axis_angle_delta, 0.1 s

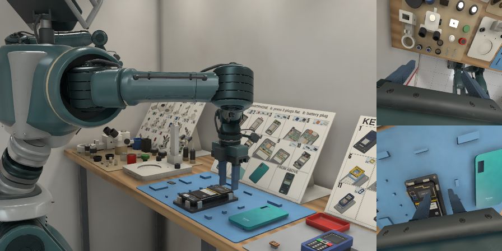R 460 -242 60, 0 0 -100, -1 -100 0, 42. L 366 430 295, 0 0 -100, 0 -100 0, 110. Base. Camera -278 -1026 415, 59 79 -17, 80 -60 1

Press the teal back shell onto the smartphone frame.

right position: -0.8 -5.9 -0.6; rotation: -0.67 0.71 0.22 0.1; gripper: 7.6
left position: 0.0 0.0 0.0
base: 0.0 0.0 0.0
